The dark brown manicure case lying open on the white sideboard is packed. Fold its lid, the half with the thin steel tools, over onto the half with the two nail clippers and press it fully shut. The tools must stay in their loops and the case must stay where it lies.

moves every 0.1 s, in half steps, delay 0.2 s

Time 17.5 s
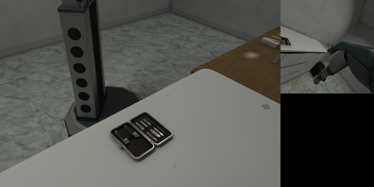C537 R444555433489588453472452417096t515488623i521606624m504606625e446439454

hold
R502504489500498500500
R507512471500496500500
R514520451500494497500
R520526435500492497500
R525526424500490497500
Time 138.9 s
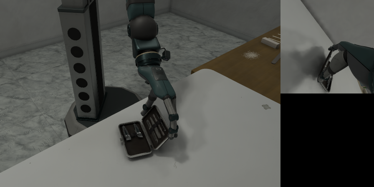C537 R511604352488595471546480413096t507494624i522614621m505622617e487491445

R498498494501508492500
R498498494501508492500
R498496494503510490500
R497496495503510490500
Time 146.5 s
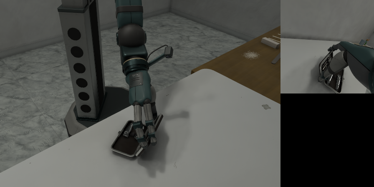C537 R509601343535588467478474406096t506496624i521610622m505622617e483497445

R496500498498504494500
R496500498497506492500
R494498499496506491500
R494498499495508489500
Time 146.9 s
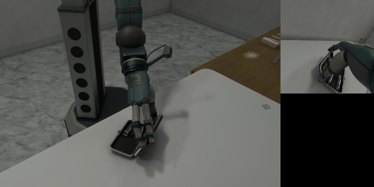C537 R508601343538586465474474407096t506496624i521610622m505623617e482498445

R494498499495508489500
R494498499495506489500
R494498499496506491500
R494498499495506489500
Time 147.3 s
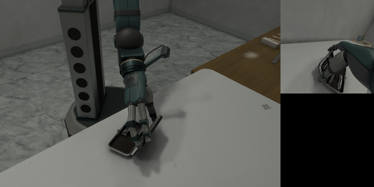C537 R507601343542582461468473409096t505496624i521610622m505623617e482498445

R494500502495506489500
R494500502493506490500
R494500502493506490500
R494500502493506490500
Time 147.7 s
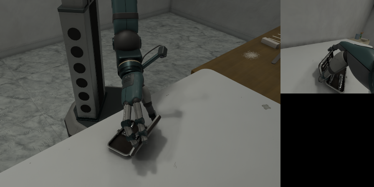C537 R506600343547576456461473412096t505496624i521610622m505623617e481500445

R494500502493506490500
R494500502493504490500
R495500503493504490500
R495500503493504490500
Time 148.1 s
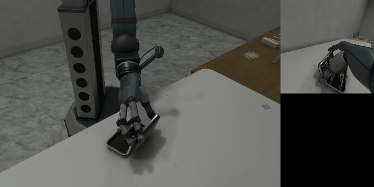C537 R505600343551570450456472415096t505496624i521610622m505623617e480502445

R494502502492504489500
R494502502492504489500
R494500502493504490500
R494500502494504492500t504504501i500498500
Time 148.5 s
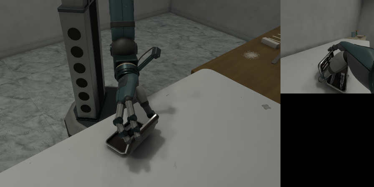C537 R504600343555563445451471418096t505497624i521610622m505623616e480505445

R496502501494502492500
R497500502495502493500t503503501i500498501
R498500501497502495500i500498501
Rt500503501
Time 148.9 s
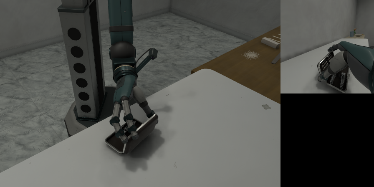C537 R503600343557557441447471420096t509497625i521608622m505623617e479507446

Rt499503501m501497501
R498500501
hold
Rt500503501i500496501
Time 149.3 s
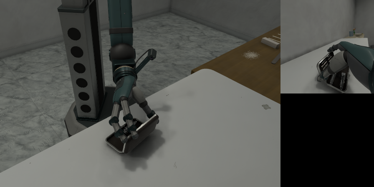C537 R503600343558556440446471421096t509496625i521606624m505622617e479508446

hold
Rt501503501i500496501
Ri500496501
Rt500503501i500496501
